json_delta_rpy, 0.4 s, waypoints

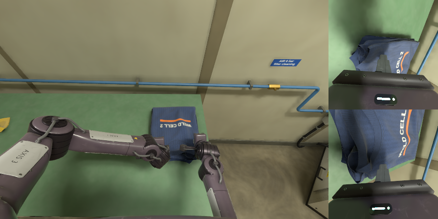R 507 -160 891, 61 4 -79, 79 5 61, 0. L 488 25 889, 61 3 -79, 79 5 61, 0. Base. Head 0 52. Camera 130 0 1644, 61 0 -79, 0 -100 0

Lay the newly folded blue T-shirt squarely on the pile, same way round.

{"right": {"position": {"x": -3.1, "y": 0.0, "z": -7.7}}, "left": {"position": {"x": -2.0, "y": -0.1, "z": -7.8}}, "base": {"forward": 0.1, "left": 0.1, "turn_left": 0.0}}
